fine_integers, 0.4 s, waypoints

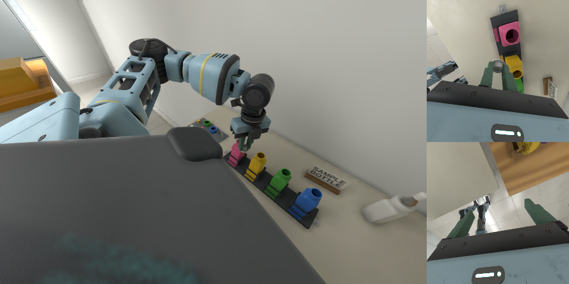R 352 -363 251, 0 -1 -100, 0 -100 1, 110. L 409 301 177, 0 1 -100, 96 -27 0, 19. Base. Head 58 47. Camera 133 68 559, 36 59 -73, 85 -52 0
35216,-36279,25122,31347,3,43,11000,40850,30110,17742,-24957,-18926,-92,1918,0,0,0,10196,8117

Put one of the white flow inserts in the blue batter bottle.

35218,-36296,25112,31357,2,45,11000,46095,16495,18151,-22836,-21447,-141,1333,9,-1,-1,10188,8117
